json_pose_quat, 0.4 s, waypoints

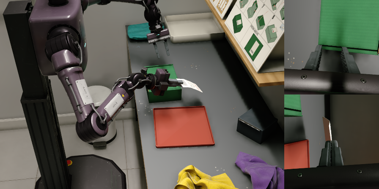R 532 -74 939, 93 22 -30, 29 8 95, 0. L 499 217 927, 20 -34 -92, -98 -2 -21, 38. Base. Camera 275 -1461 1870, 5 82 -57, 100 -9 -4
{"right": {"position": [0.532, -0.074, 0.939], "rotation": [0.368, 0.496, 0.634, 0.465], "gripper": 0.000}, "left": {"position": [0.499, 0.217, 0.927], "rotation": [0.048, 0.686, -0.699, 0.196], "gripper": 0.038}, "base": [0.000, 0.000, 0.000]}

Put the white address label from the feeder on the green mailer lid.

{"right": {"position": [0.444, 0.061, 0.939], "rotation": [0.421, 0.544, 0.578, 0.439]}, "left": {"position": [0.499, 0.218, 0.927]}}
